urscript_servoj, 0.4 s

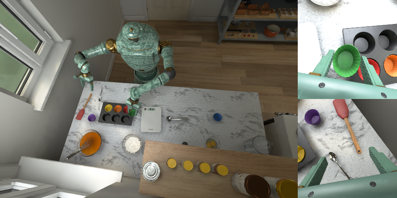R joints 84 71 -42 121 -158 132 12, 517 -392 1013, 47 -17 -86, -36 -93 -1, 91. L joints 118 15 -100 75 -118 75 24, 688 23 960, 48 -19 -85, -34 -94 1, 56. Torso joints 202. Base. Camera 1008 290 2055, -38 -13 -92, -12 99 -8
servoj([1.4646, 1.2355, -0.7310, 2.1117, -2.7563, 2.2963, 0.2133]) # right
rq_move(44) # right
servoj([2.0577, 0.2601, -1.7371, 1.3117, -2.0588, 1.3040, 0.4152]) # left
rq_move(125) # left
set_torso([0.202])
set_base([0.000, 0.000, 0.0000])

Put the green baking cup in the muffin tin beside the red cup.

servoj([1.9834, 0.0033, -1.7044, 0.9120, -1.9847, 1.2563, 0.2036]) # left
rq_move(128) # left
